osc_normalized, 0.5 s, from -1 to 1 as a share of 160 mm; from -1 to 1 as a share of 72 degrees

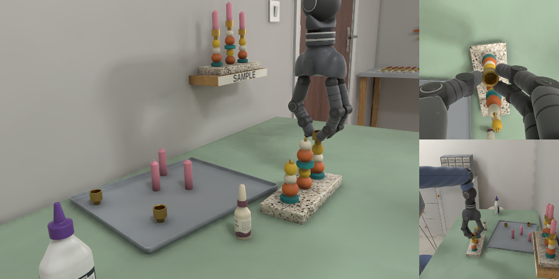R 571 -420 136, -1 0 -100, -92 38 1, 16, tips 0 -21 177, 15 19 178, -15 17 178. Base. Camera 461 391 343, 40 -87 -27, -91 -41 -4

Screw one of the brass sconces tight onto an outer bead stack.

[-0.001, -0.001, -0.031, 0.002, -0.004, -0.041, 1.00, 0.000, 0.119, -0.072, 0.000, -0.098, -0.045, 0.000, -0.093, -0.042, 0.000, 0.000, 0.000]
